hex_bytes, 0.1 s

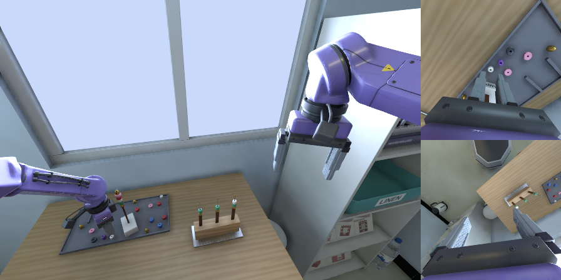R 202 251 301, 0 100 0, -97 0 25, 94. L -387 631 401, 0 100 0, -68 0 73, 25. Base. Camera 699, 0 51 86, 100 0 0

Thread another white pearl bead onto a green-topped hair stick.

800800800800800800000800800800800800800BD1800800800
